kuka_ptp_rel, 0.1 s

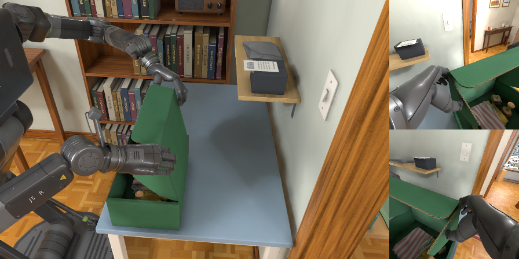R joints 47 53 -50 111 57 -45 51, 509 -139 1043, 10 55 -83, 97 12 20, 60, tips 14 13 125, 21 87 126, 4 89 126, -13 86 121, -27 87 109. L joints 52 56 -57 110 59 -41 53, 508 141 1043, 9 -55 -83, -97 13 -19, 60, tips 14 -13 124, 21 -88 126, 4 -88 125, -13 -85 122, -27 -87 109. Torso joints 381. Base. Camera 653 -725 1623, -5 78 -62, 100 8 1

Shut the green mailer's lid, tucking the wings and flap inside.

R: PTP_REL {A1 -1.22, A2 0.48, A3 0.23, A4 1.08, A5 -1.96, A6 0.93, A7 0.79}
R: GRIP(75.6)
R: SET_thumb({thumb_x 0.0, thumb_y -4.7, thumb_z -0.2})
R: SET_index({index_x 0.0, index_y 2.9, index_z 0.0})
R: SET_middle({middle_x 0.0, middle_y 2.4, middle_z 0.0})
R: SET_ring({ring_x 0.0, ring_y 2.8, ring_z 0.0})
R: SET_little({little_x 0.1, little_y 1.5, little_z -1.1})
L: PTP_REL {A1 -1.12, A2 0.32, A3 0.24, A4 0.90, A5 -2.22, A6 0.75, A7 1.02}
L: GRIP(76.2)
L: SET_thumb({thumb_x 0.0, thumb_y 4.6, thumb_z 0.0})
L: SET_index({index_x 0.0, index_y -2.9, index_z -0.2})
L: SET_middle({middle_x 0.0, middle_y -2.2, middle_z 0.0})
L: SET_ring({ring_x 0.0, ring_y -3.1, ring_z 0.0})
